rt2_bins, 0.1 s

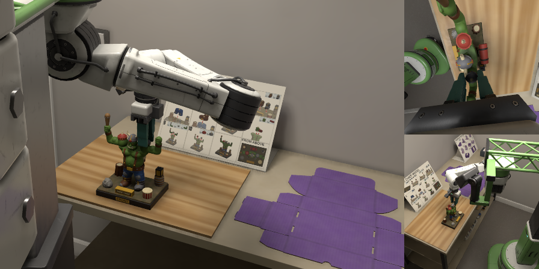R 604 -134 1035, 0 0 -100, 94 -34 0, 28. Base. Camera -626 -253 1651, 90 -3 -43, 0 -100 7

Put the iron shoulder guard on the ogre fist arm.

0 128 128 128 128 128 128 143 128 128 128
